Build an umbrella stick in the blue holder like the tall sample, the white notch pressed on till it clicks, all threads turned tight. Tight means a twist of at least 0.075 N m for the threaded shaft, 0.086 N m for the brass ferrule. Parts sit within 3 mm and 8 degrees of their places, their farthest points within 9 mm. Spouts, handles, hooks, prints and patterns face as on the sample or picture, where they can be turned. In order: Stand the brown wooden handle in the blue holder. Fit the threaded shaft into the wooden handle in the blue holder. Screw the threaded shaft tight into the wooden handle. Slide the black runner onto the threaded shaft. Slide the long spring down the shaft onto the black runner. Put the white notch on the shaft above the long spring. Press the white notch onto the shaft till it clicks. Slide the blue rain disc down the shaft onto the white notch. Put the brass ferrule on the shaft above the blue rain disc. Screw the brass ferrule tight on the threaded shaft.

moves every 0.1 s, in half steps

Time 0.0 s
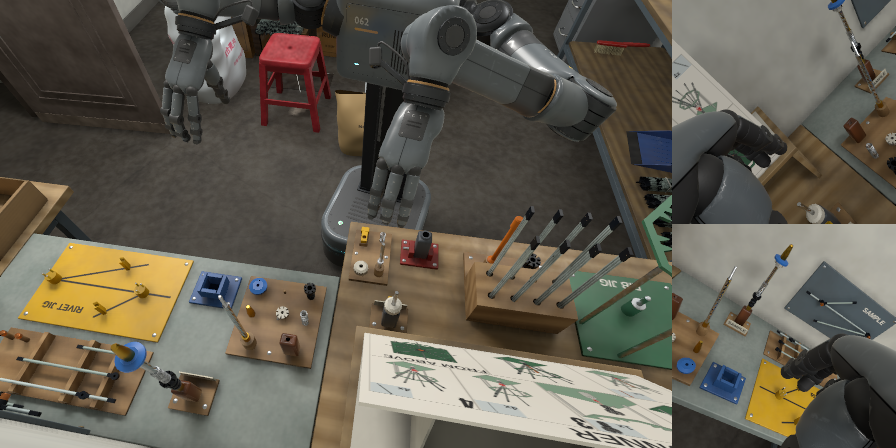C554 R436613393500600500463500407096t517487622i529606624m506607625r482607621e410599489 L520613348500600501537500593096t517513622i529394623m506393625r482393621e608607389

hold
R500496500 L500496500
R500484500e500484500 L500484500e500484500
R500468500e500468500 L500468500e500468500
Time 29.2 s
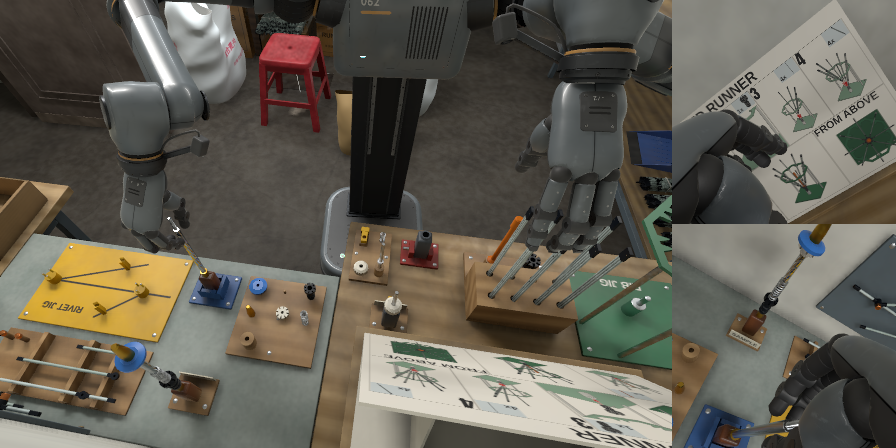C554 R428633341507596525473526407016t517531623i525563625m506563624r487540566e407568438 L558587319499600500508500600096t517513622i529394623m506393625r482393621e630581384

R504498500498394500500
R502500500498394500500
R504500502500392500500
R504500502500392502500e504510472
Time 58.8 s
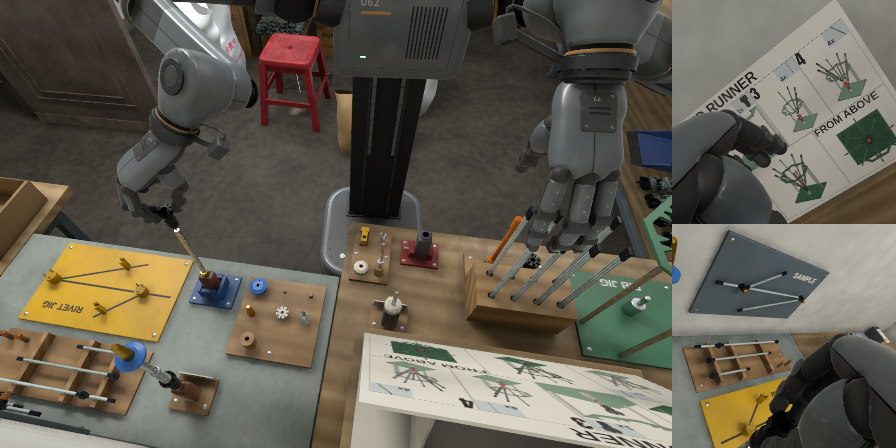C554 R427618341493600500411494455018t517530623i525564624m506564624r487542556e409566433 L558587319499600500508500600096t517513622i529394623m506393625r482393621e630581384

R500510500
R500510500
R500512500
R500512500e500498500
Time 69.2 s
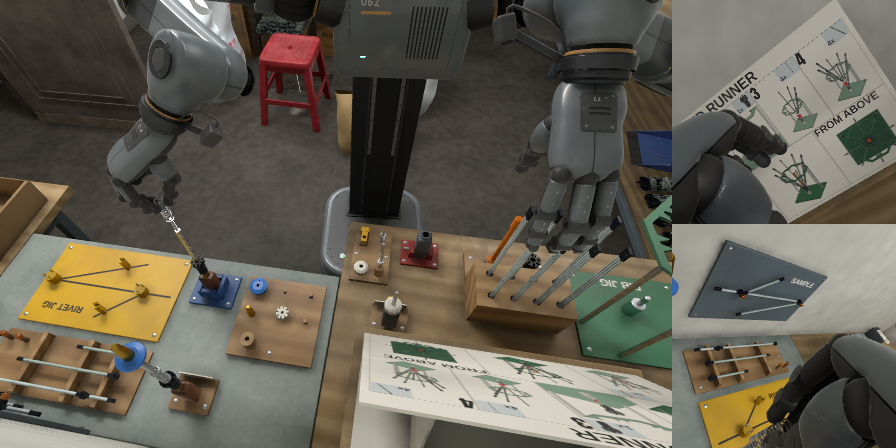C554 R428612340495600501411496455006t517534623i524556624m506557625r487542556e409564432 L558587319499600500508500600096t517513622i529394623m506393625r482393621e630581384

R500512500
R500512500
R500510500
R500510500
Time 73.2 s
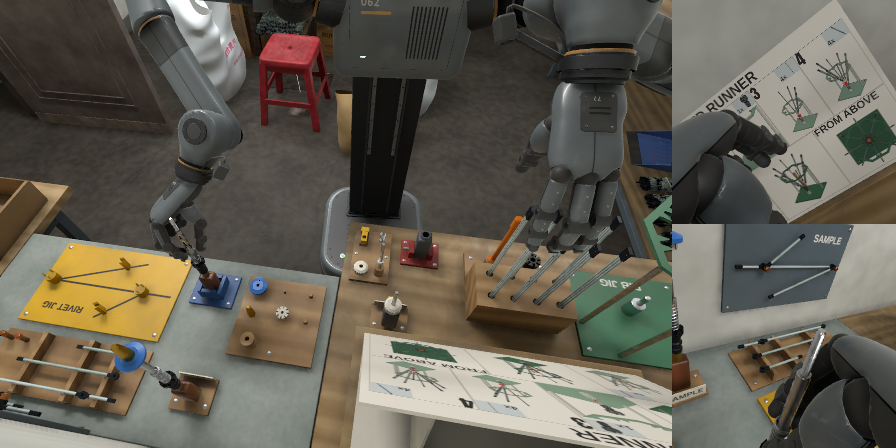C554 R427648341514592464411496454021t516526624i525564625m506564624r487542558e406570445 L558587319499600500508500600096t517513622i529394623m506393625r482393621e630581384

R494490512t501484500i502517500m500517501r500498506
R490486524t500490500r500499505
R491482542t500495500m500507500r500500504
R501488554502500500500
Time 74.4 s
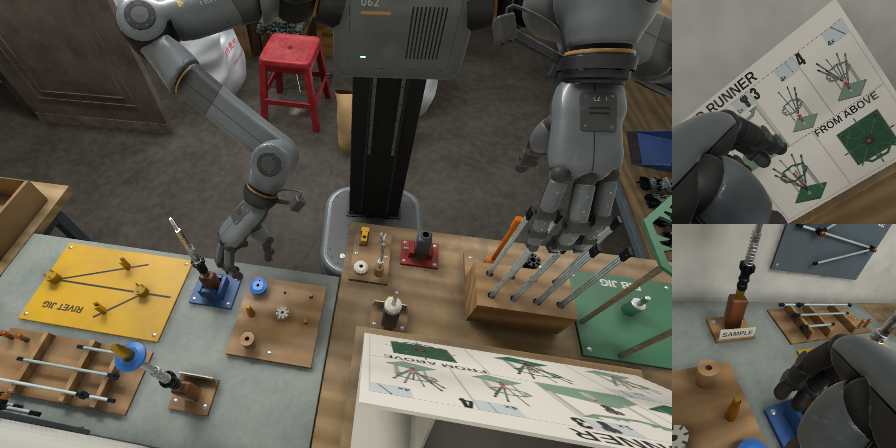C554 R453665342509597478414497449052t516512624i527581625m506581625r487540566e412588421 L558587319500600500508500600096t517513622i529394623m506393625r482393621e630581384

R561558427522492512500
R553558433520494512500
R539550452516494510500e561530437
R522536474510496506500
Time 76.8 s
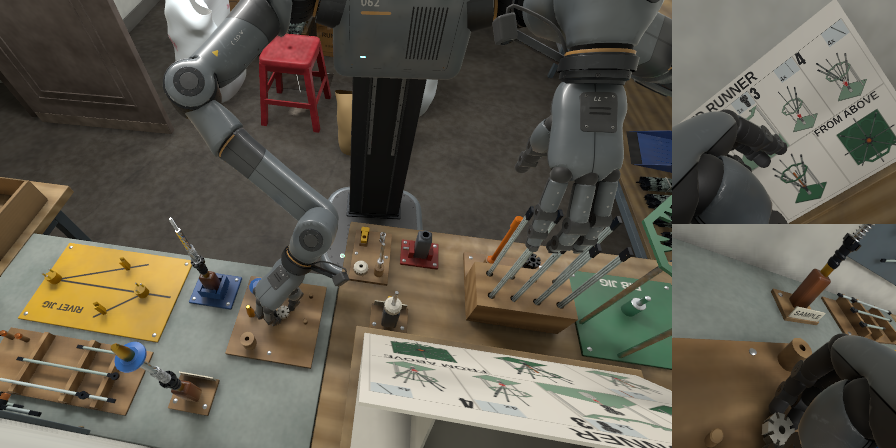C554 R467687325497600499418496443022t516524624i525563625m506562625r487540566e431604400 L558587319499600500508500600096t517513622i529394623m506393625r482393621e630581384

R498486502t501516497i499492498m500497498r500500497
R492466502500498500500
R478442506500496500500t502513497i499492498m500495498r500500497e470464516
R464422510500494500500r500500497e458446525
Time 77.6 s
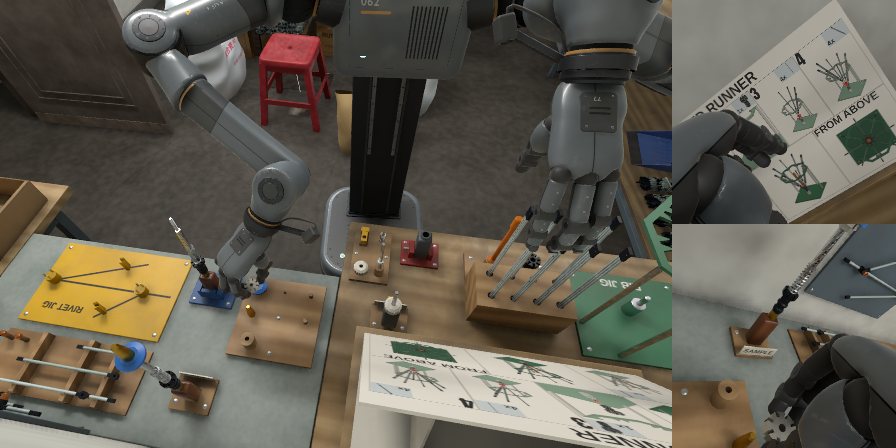C554 R454658329497600498423496436019t516527624i525563625m506562624r487540560e417585412 L558587319499600500508500600096t517513622i529394623m506393625r482393621e630581384

R450388517502490500500m500494498e465430560
R450390519502490500500r500501498 Le498504498
R448392519502492500500
R448394523502492500500
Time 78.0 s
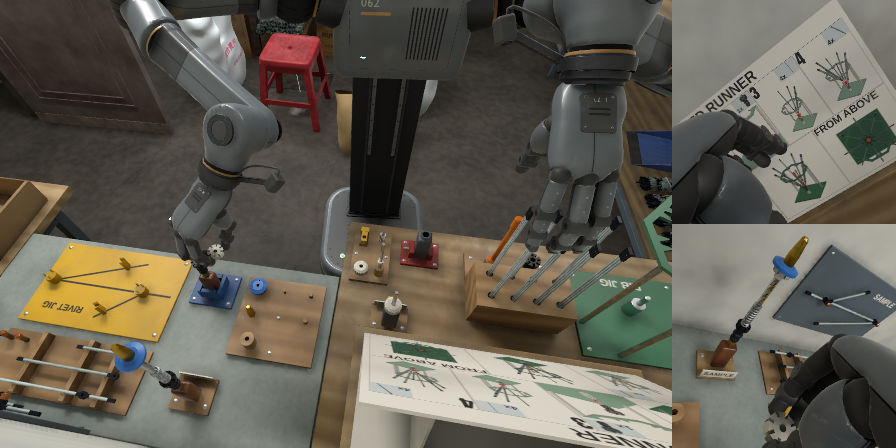C554 R443634333497600498428497431019t516527624i525562625m506563624r487541557e410571426 L558587319499600501508500600096t517513622i529394623m506393625r482393621e630581384

R444400525500492500500r500501499
R440416529
R448450529500498500500
R458480525500498500500
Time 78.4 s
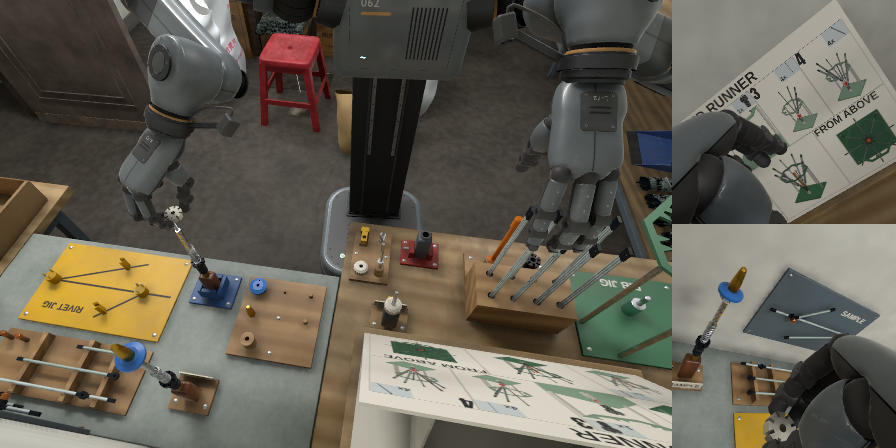C554 R430616339498600498431497428019t516527624i525563625m506563624r486542556e408562441 L558587319499600500508500600096t517513622i529394623m506393625r482393621e630581384

R476496514
hold
hold
hold
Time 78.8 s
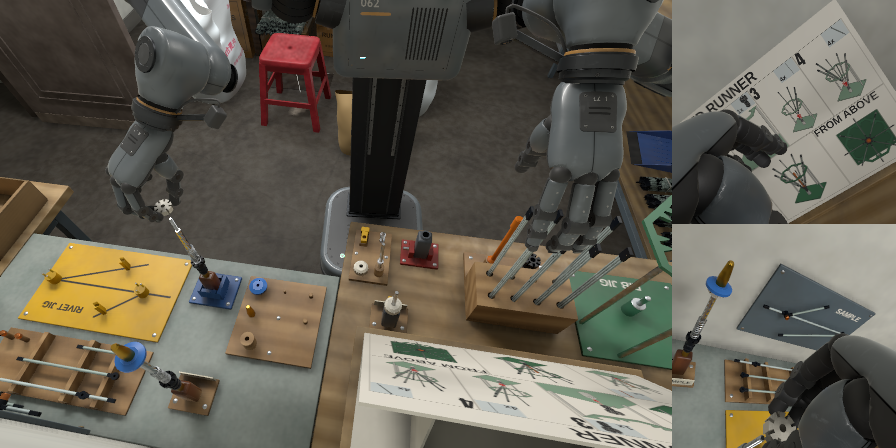C554 R427615341498600498431497427019t516527624i525563625m506563624r486542556e408561444 L558587319499600500508500600096t517513622i529394623m506393625r482393621e630581384

hold
R500504500
R500510500
R500512498
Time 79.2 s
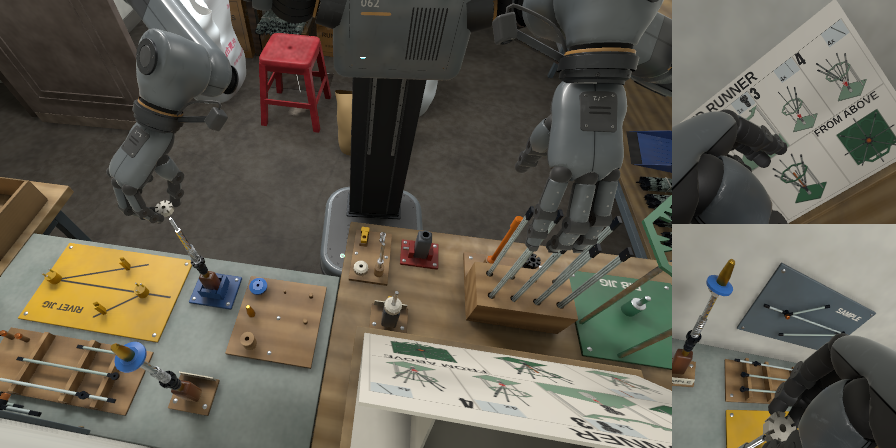C554 R427616341498600498431497427019t516527624i525563625m506563624r486542556e408562444 L558587319499600500508500600096t517513622i529394623m506393625r482393621e630581384

R500512498498500498500
R500510498
R500510500
R500512500
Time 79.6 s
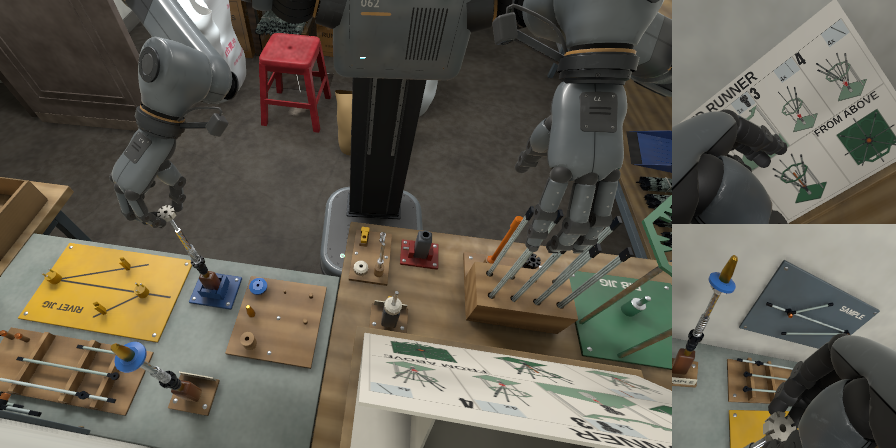C554 R427619340499600497431497427019t516527624i525563625m506563624r486542556e408562444 L558587319499600500508500600096t517513622i529394623m506393625r482393621e630581384

R500512500
R500512500
R500510500
R502510500
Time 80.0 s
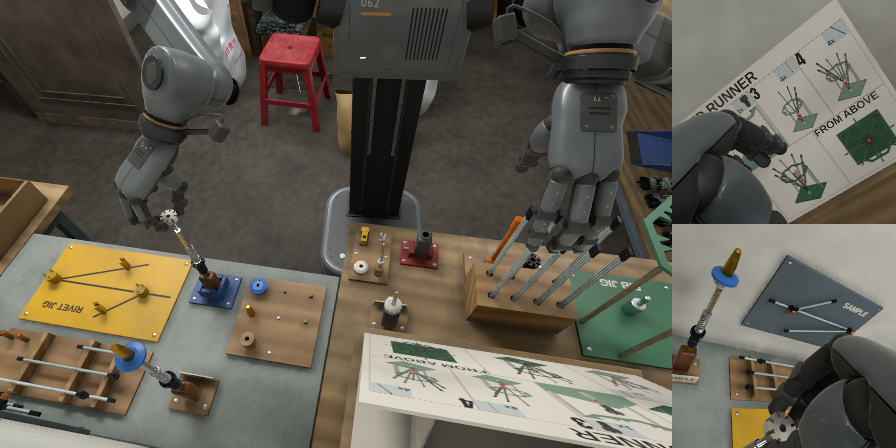C554 R427622340499600497431497427019t516527624i525563625m506563624r486542556e408563443 L558587319499600500508500600096t517513622i529394623m506393625r482393621e630581384

R500510502
R500512502
R500512500
R500510500
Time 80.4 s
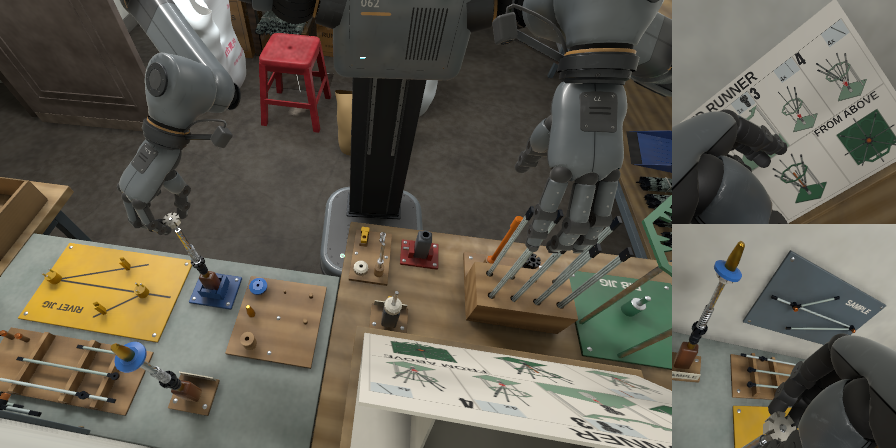C554 R427624341499600497431497427019t516527624i525563625m506563624r486542556e408563443 L558587319499600500508500600096t517513622i529394623m506393625r482393621e630581384

R500510500
R500510500
R500510500
R500512500
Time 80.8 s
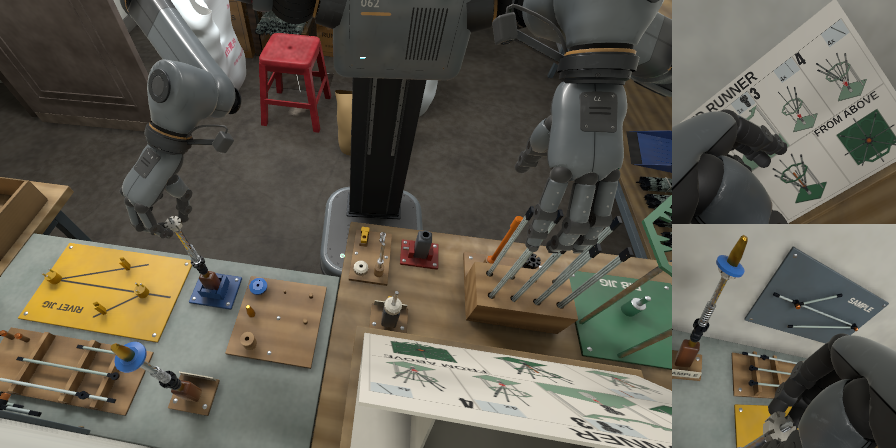C554 R427626341499600497431497427019t516527624i525563625m506563624r486542556e407564443 L558587319499600500508500600096t517513622i529394623m506393625r482393621e630581384

R500510500
hold
hold
Rt502514497i499491497m500495498
R500500500500498500500t501505499i500496499m500498499
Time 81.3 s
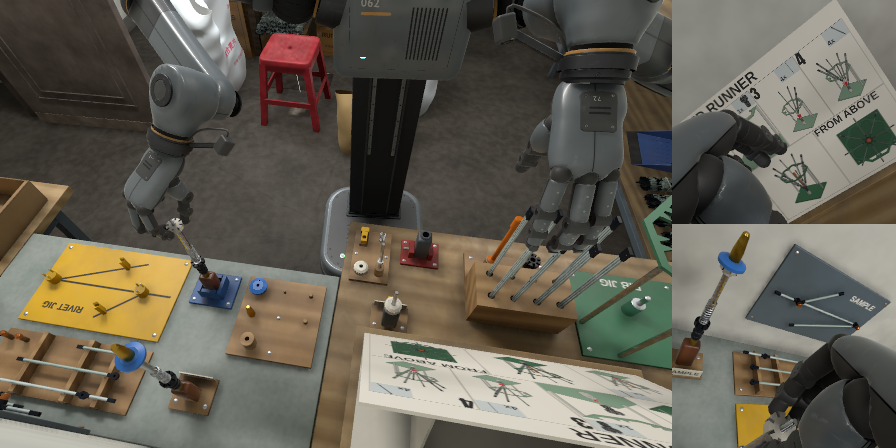C554 R427628340499600497431497427019t516527624i525563625m506563624r486542556e407564442 L558587319499600500508500600096t517513622i529394623m506393625r482393621e630581384

Rt500499500i500501500m500501500
Rt500499500
Rt500499500i500502500m500502500
Rt500498500i500502500m500503500
R500488502t500497500i500504500m500504500
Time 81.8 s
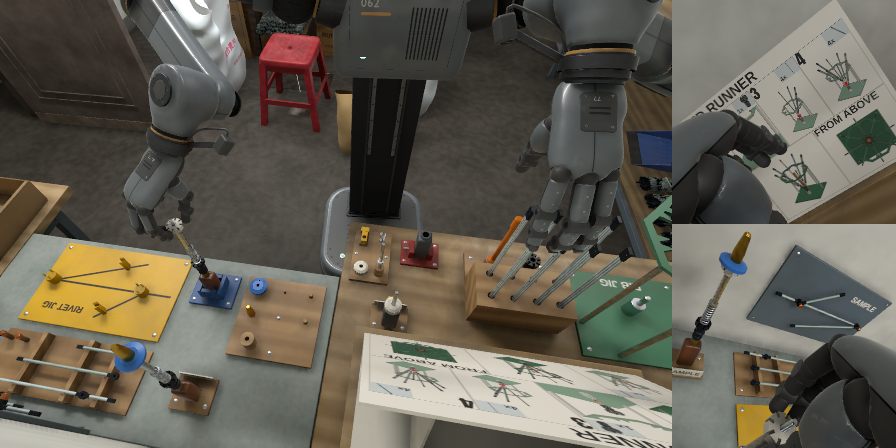C554 R427627341499600497432497427025t516524624i525565625m506566624r486542556e407564443 L558587319499600500508500600096t517513622i529394623m506393625r482393621e630581384

R502476502500502502500
R508476508500502504500t501500500i500504500m500502500r500499504
R516484514m500501500r500498506
R516496516500500502500t501502499m500501500r500498507
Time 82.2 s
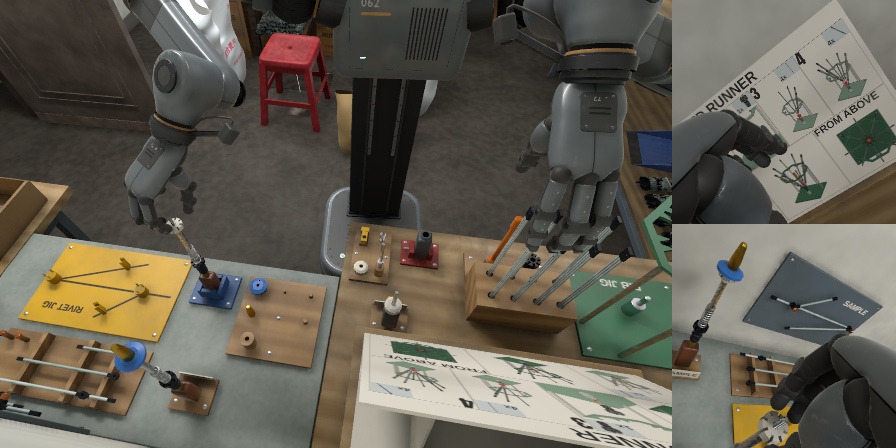C554 R429623343497600497431496427029t516523624i526570625m506568624r487541561e408563444 L558587319499600500508500600096t517513622i529394623m506393625r482393621e630581384

R514508512500500502500t501502499i500500499r500499506
R508516508t500501500r500500504
R502520502r500500503
R500526502
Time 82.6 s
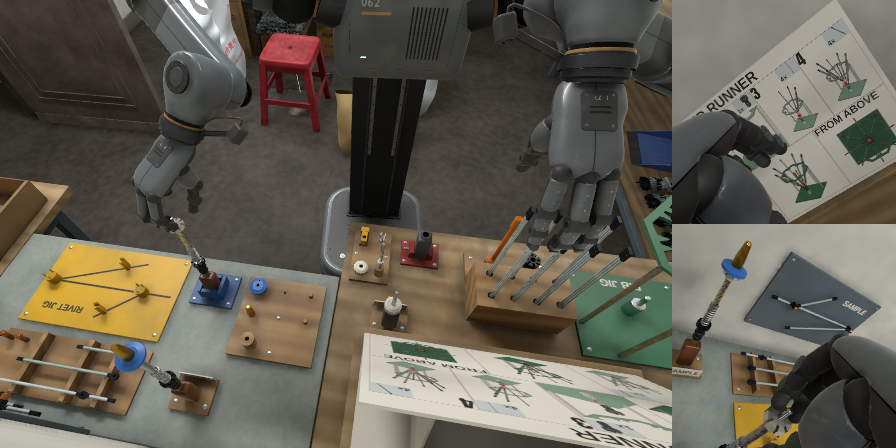C554 R431625344495600496431494427028t517524624i526569624m506568624r487540566e407563444 L558587319499600500508500600096t517513622i529394623m506393625r482393621e630581384

R500532502i500500501m500501501e500500494
R500538502
R498542502m500502502
R498542502
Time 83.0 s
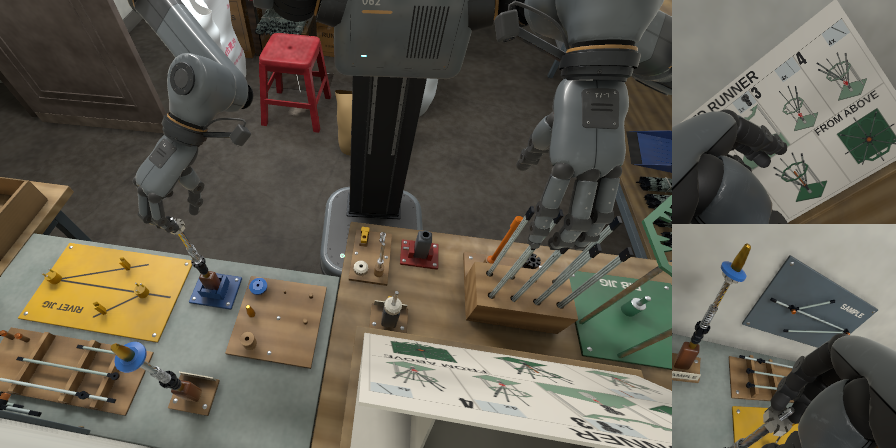C554 R431625343494600493432491428027t517524624i526569624m506568623r487540566e408563443 L558587320499600500508500600096t517513622i529394623m506393625r482393621e630581384

hold
Rm500503503
hold
Ri500501501
hold
R498538504t500497500i500504501m500507503
R498518502t500492500i501511501m500514503
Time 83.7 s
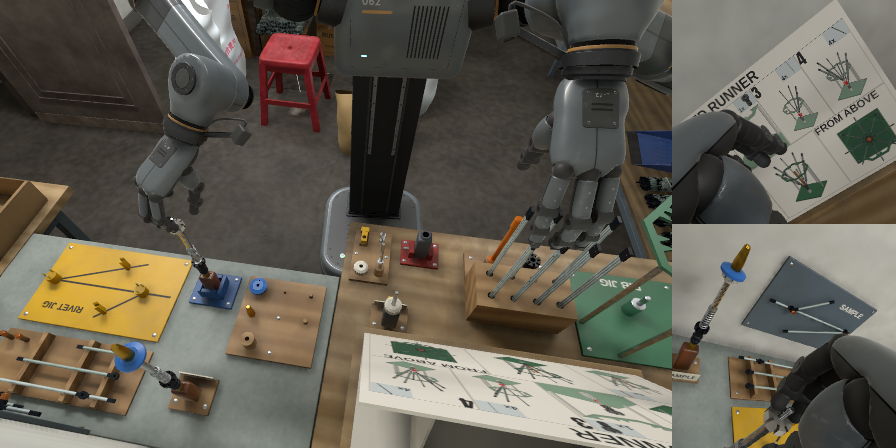C554 R431625344493600493432491428029t516524624i526569625m506569624r487540566e408563444 L559587320499600500508500600096t517513622i529394623m506393625r482393621e630581384

R504494500t500486500i502518500m500522502
R530480488t500485500i502522499m500526501
R560482479i501511499m500517499
R574526479500504498500i500502500m500501499
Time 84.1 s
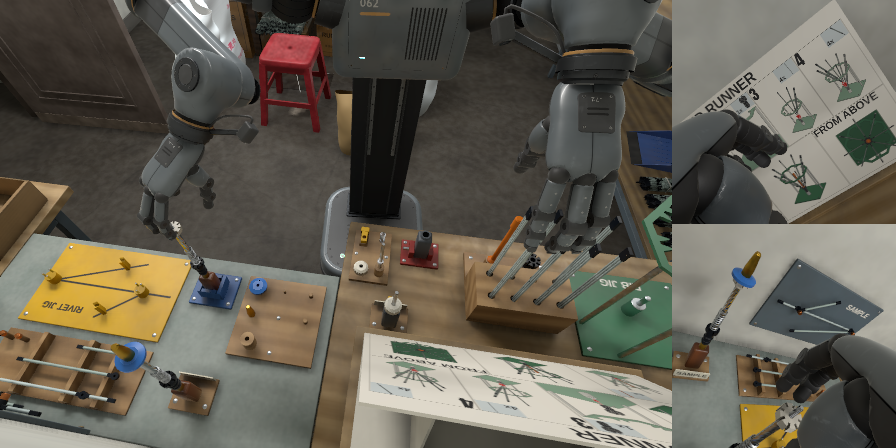C554 R437622342496600497431495427067t516509624i528591625m506595626r487540566e408564439 L557587319500600500508500600096t517513622i529394623m506393625r482393621e630581384

R570578485500506500500i500496500m500493499
R550614493502508498500
R530628500502508498500m500496500e511554450
R516630506500510498500
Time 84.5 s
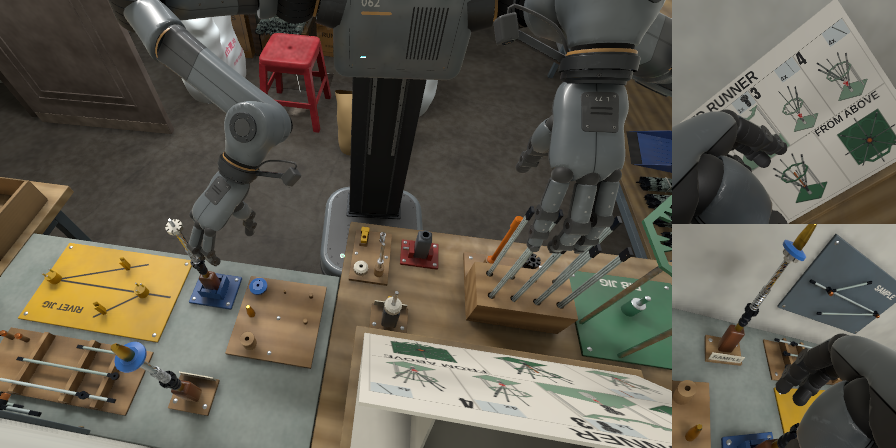C554 R449644340496600498427496431064t516507624i527587625m506588625r487540566e410575425 L558587319499600500508500600096t517513622i529394623m506393625r482393621e630581384

R512628508500512498500m500499500
R512626508502512496500
R510616504500512496500e518560472
R506592502500510498500e516544478
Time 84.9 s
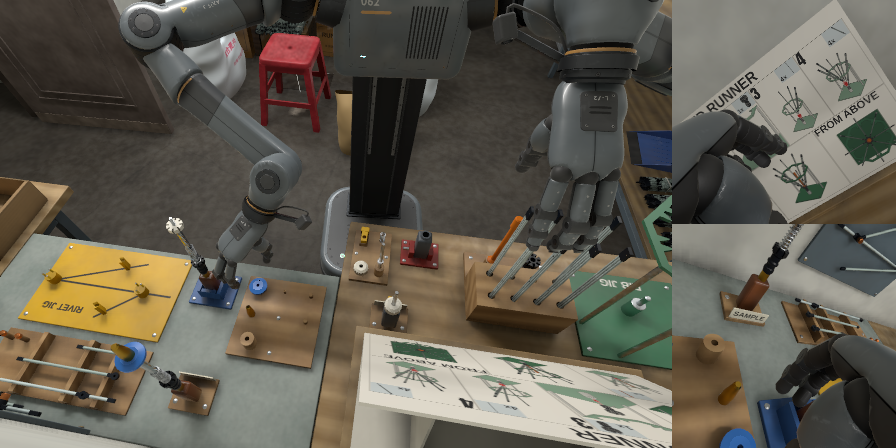C554 R452672341498600499421498438064t516507624i527587625m506587625r487540566e414589418 L558587319499600500508500600096t517513622i529394623m506393625r482393621e630581384

R506560498500506498500
R504530500
hold
hold
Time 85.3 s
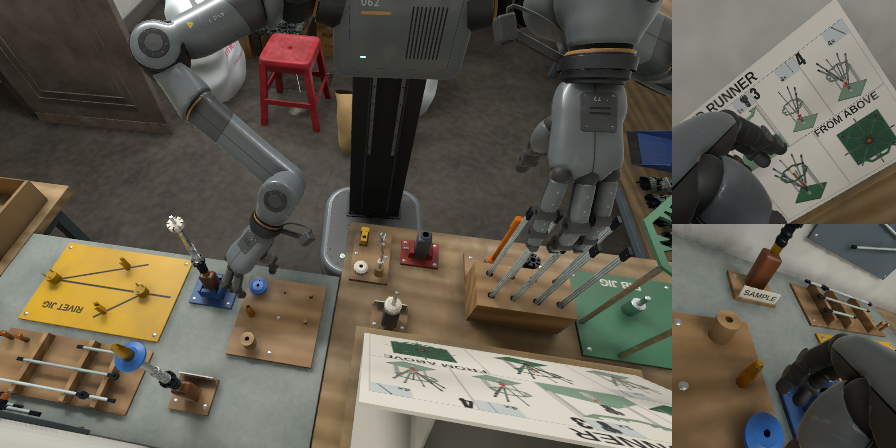C554 R453680341499600499420499441064t516507624i527587625m506587625r487540566e416594415 L558587319499600500508500600096t517513622i529394623m506393625r482393621e630581384

R500498500
hold
hold
hold
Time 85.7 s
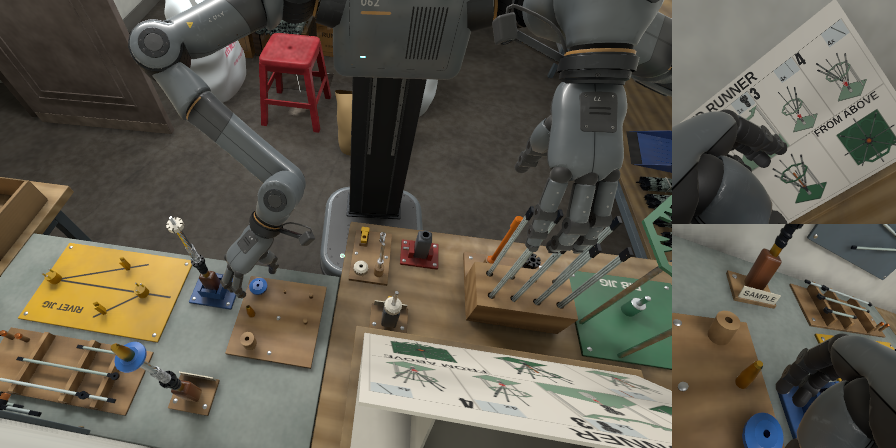C554 R453680341499600499420499440064t516507624i527587625m506587625r487540566e416594416 L558587319499600500508500600096t517513622i529394623m506393625r482393621e630581384

hold
hold
hold
hold
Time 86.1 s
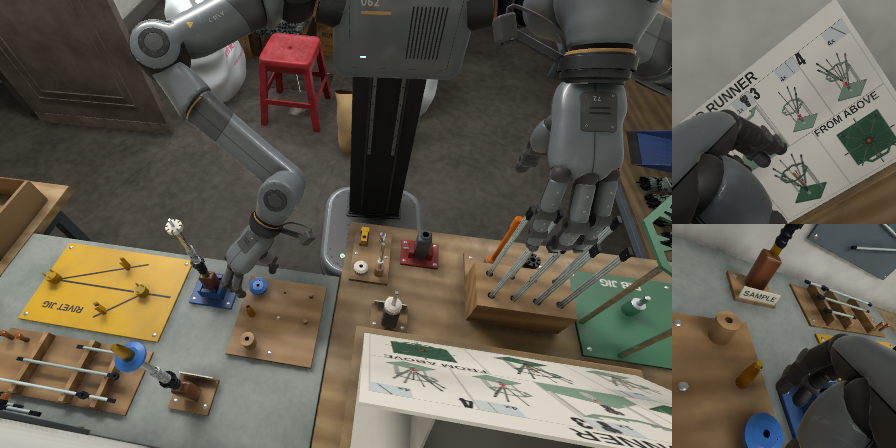C554 R453680341499600499420499440064t516507624i527587625m506587625r487540566e416594416 L558587319499600500508500600096t517513622i529394623m506393625r482393621e630581384

hold
hold
hold
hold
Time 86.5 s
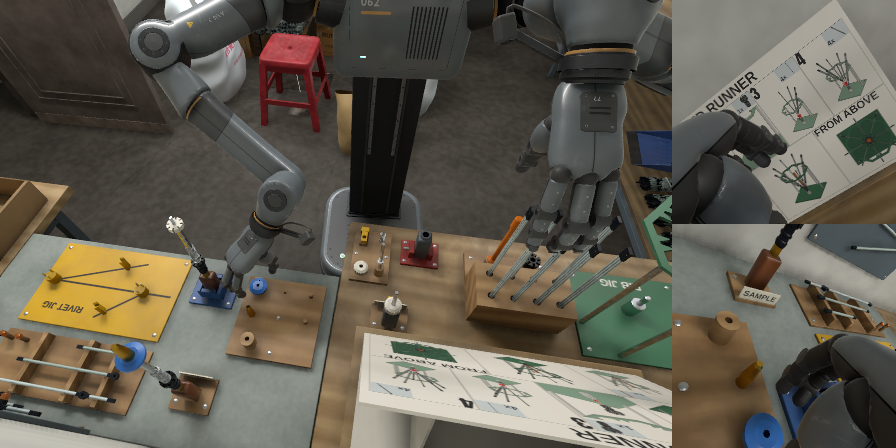C554 R453680341499600499420499440064t516507624i527587625m506587625r487540566e416594416 L558587319499600500508500600096t517513622i529394623m506393625r482393621e630581384

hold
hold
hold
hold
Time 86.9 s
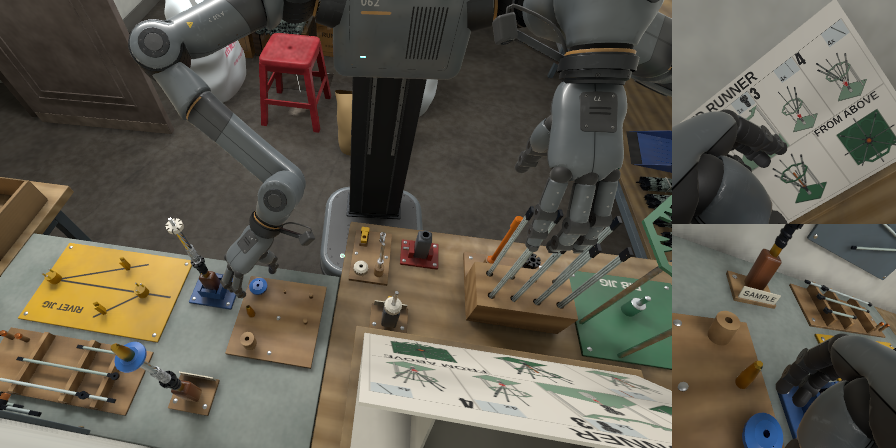C554 R453680341499600499420499440064t516507624i527587625m506587625r487540566e416594416 L558587319499600500508500600096t517513622i529394623m506393625r482393621e630581384

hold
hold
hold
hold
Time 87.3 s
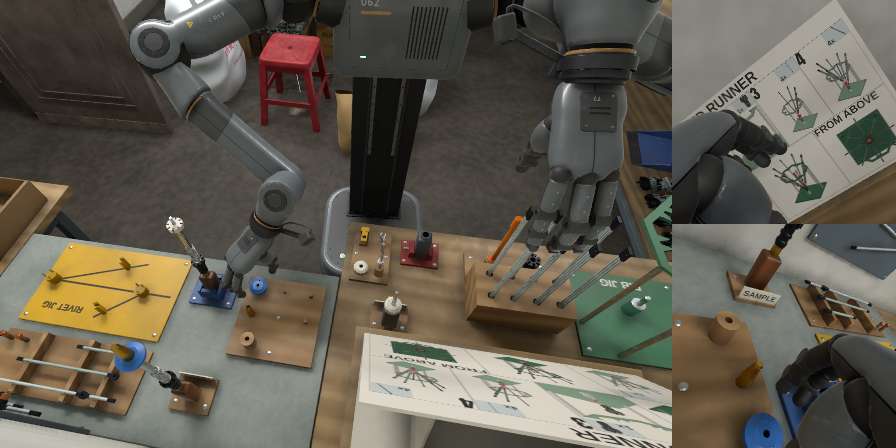C554 R453680341499600499420499440064t516507624i527587625m506587625r487540566e416594416 L558587319499600500508500600096t517513622i529394623m506393625r482393621e630581384

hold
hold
R500512498502510500500t500504500i500495500m500495500
R502526496502518502500
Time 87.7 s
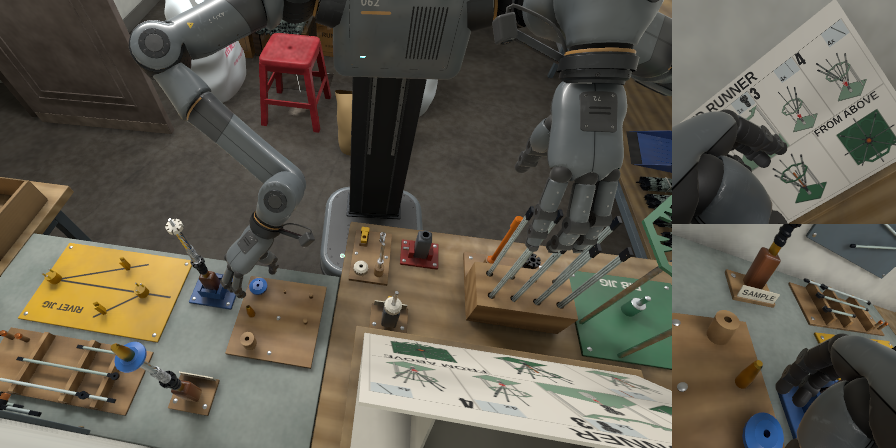C554 R452681341499600500418499443063t516507624i527586625m506586625r487540566e416595415 L558587319499600500508500600096t517513622i529394623m506393625r482393621e630581384

R502530496500512502500t500504500i500495500m500495500
R500528498t500504500i500495500m500495500
R500516500500502500500t500504500i500495500m500495500
R500504502t500504500i500495500m500495500
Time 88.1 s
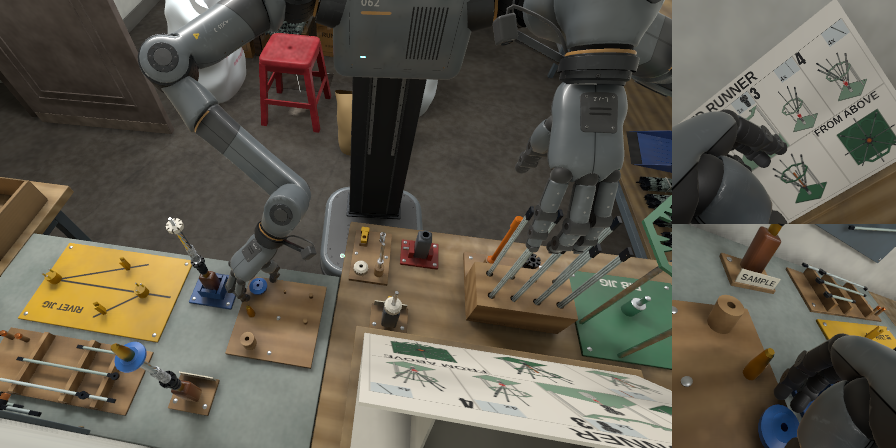C554 R453687341498600500415498448051t516512624i527580625m506579625r487540566e419599413 L558587319499600500508500600096t517513622i529394623m506393625r482393621e630581384

Rt500504500i500495500m500495500
Rt500504500i500495500m500495500
Rt500504500i500495500m500495500
Rt500504500i500495500m500495500
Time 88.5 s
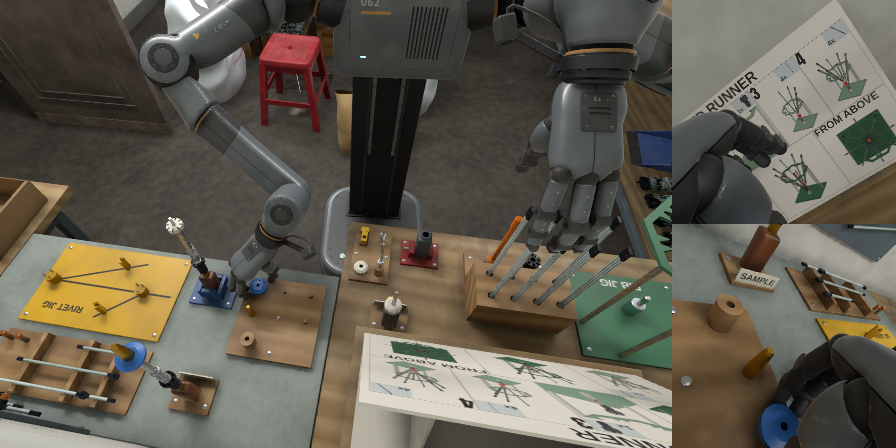C554 R453687341498600500415498448040t517517624i526574625m506573625r487540566e419599413 L558587319499600500508500600096t517513622i529394623m506393625r482393621e630581384

Rt500504500i500495500m500495500
Rt500505500i500495500m500495500
Rt501500500i500495500m500494500
Rt501504499i500499499m500498499
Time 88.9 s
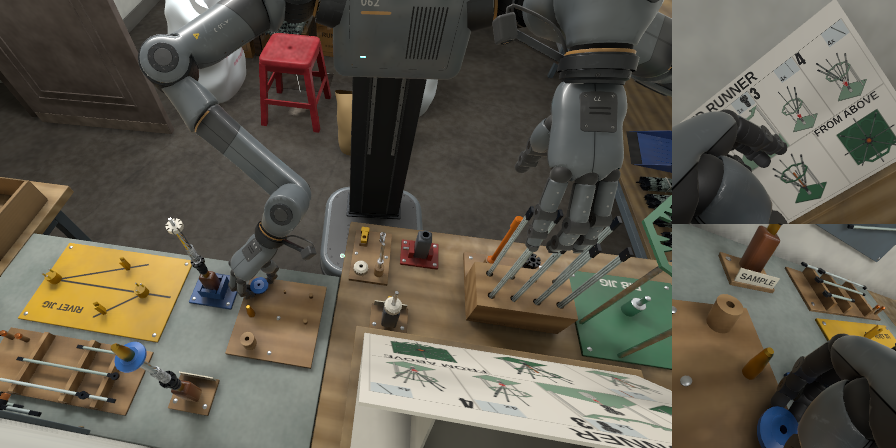C554 R453686341498600500415498448034t517518624i526569625m506569625r487540566e419599413 L558587319499600500508500600096t517513622i529394623m506393625r482393621e630581384

Rt501510498i500497499m500497498r500500498
R500498500t501516497i500496499m500496498r500500497
R500486500500498500500m500495498
R500468498t500514498i499493499m500493498r500500497
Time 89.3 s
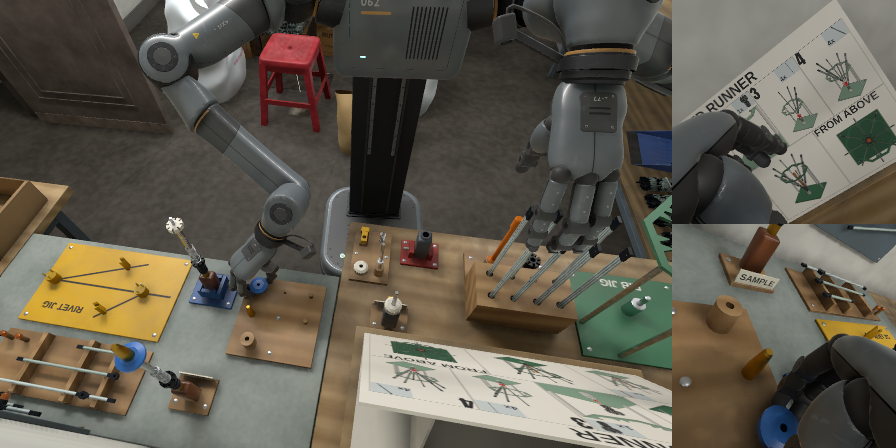C554 R453685341498600500415498448032t517521623i526570625m506569625r487540564e418598413 L558587319499600500508500600096t517513622i529394623m506393625r482393621e630581384

R502444496500496500500t500513498r500500497
R502420494500492500500e486456508
R500400492500490500500r500500497e482442514
R498390492500490500500e484440516
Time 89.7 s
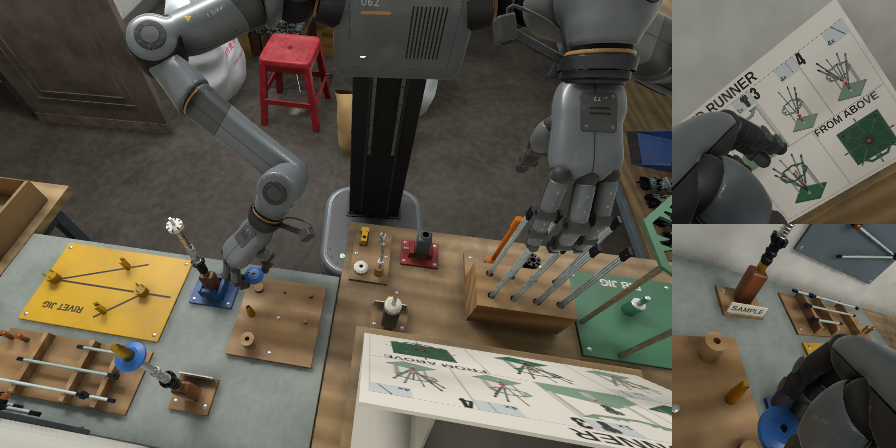C554 R453669339498600500418498443032t516520623i526569625m506569625r487540561e415589415 L558587319499600500508500600096t517513622i529394623m506393625r482393621e630581384

R492384492500488500500e482438526
R484384494500488500500r500501498e484440530 Le502502500
R478386494502488500500
R470388494502488500500
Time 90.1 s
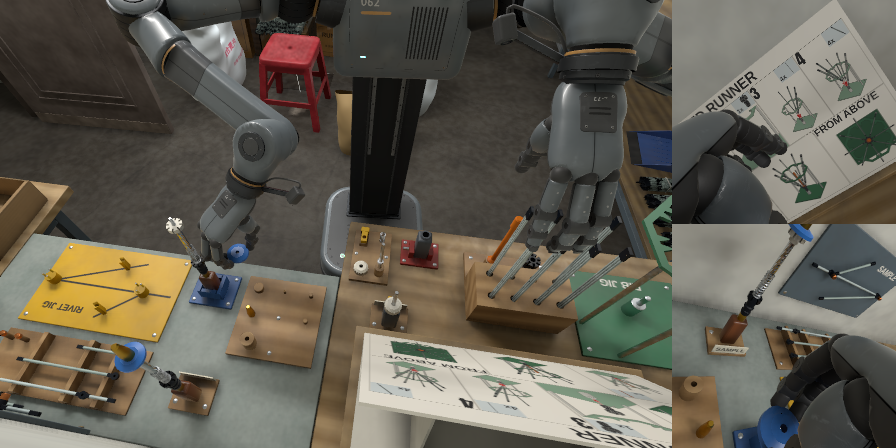C554 R451647338498600499422498437032t516520623i526569625m506569625r487541559e411576422 L558587319499600500508500600096t517513622i529394623m506393625r482393621e630581384

R458390497500488500500r500501499
R448398501500488500500
R434416509500490500500
R424440515500492500500r500501499
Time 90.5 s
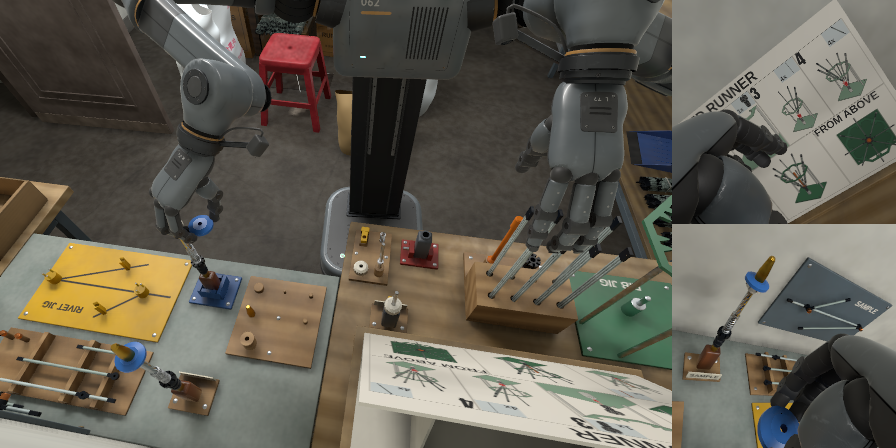C554 R438622338499600500429499430032t516520623i526569625m506569625r487542557e409566434 L558587319499600500508500600096t517513622i529394623m506393625r482393621e630581384

R434470515500494500500
R454496513500496500500
R476504508
hold
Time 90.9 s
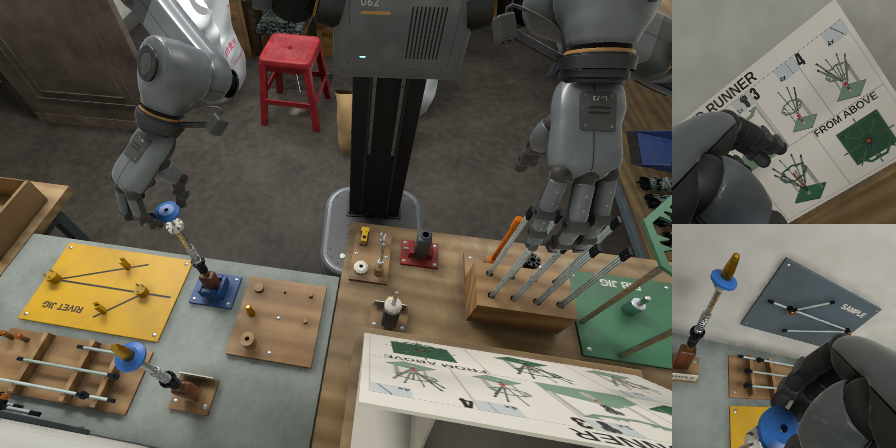C554 R428618341499600500431499427032t516520623i526569625m506569625r486543557e408562443 L558587319499600500508500600096t517513622i529394623m506393625r482393621e630581384

hold
hold
hold
R500506500
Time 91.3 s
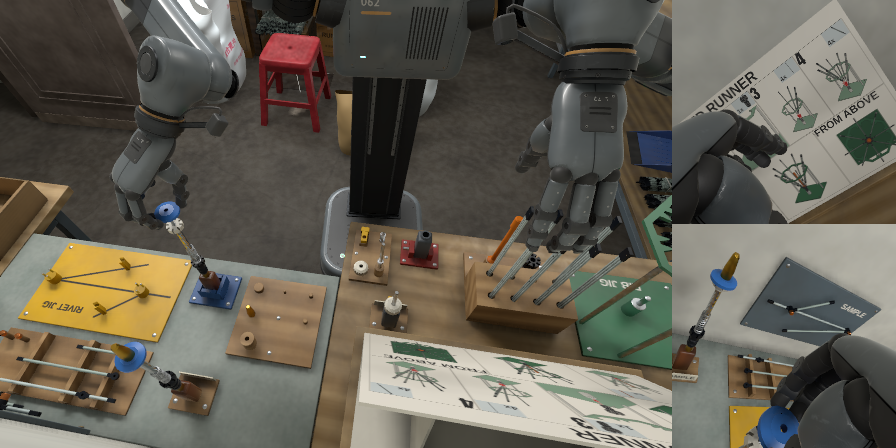C554 R428618341499600500431499427032t516520623i526569625m506569625r486543557e408562443 L558587319499600500508500600096t517513622i529394623m506393625r482393621e630581384

R498510500498500500500
R498512500
R500510500498500500500
R500512500
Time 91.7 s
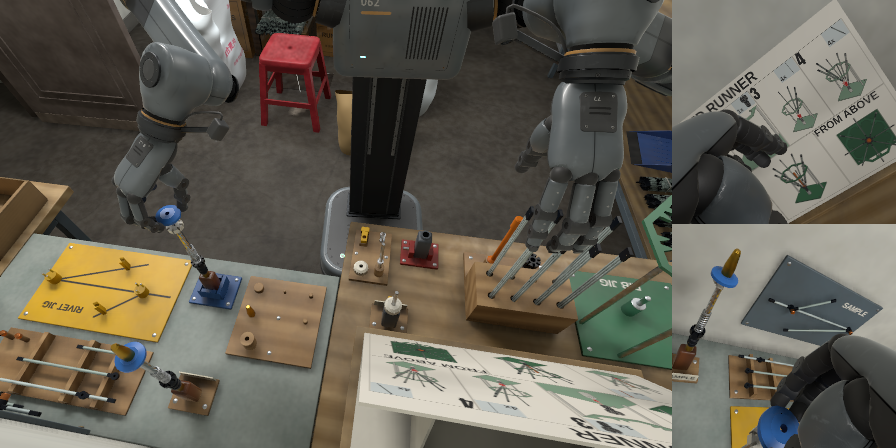C554 R427620341499600499431498427032t516520623i526569625m506569625r486543557e408562443 L558587319499600500508500600096t517513622i529394623m506393625r482393621e630581384

R500512500498500498500
R500510500
R498510500
R500510500
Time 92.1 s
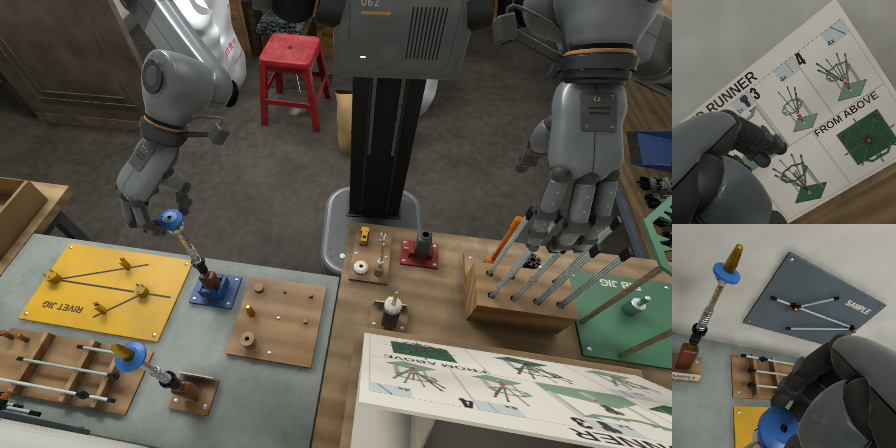C554 R427623340500600498431498427032t516520623i526569625m506569625r486543557e408563443 L558587319499600500508500600096t517513622i529394623m506393625r482393621e630581384

R500510500
R500512500
R500512500
R500510502
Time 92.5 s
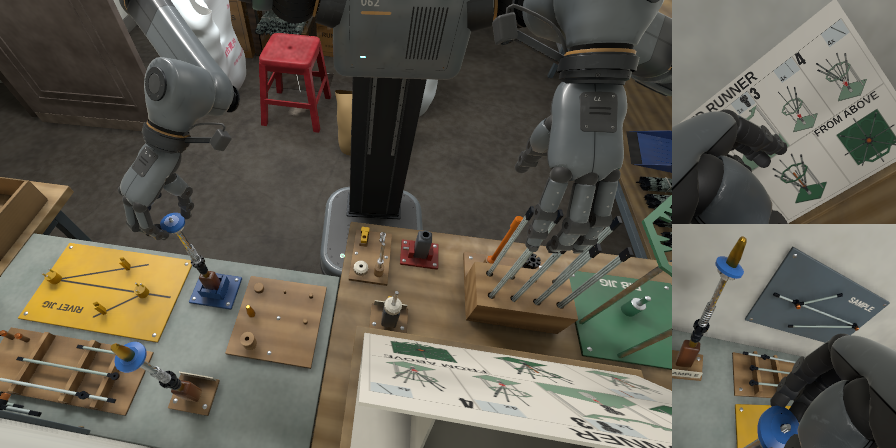C554 R427626340500600498431498427032t516520623i526569625m506569625r486543557e407564443 L558587319499600500508500600096t517513622i529394623m506393625r482393621e630581384

R500508502
hold
R500500500
hold
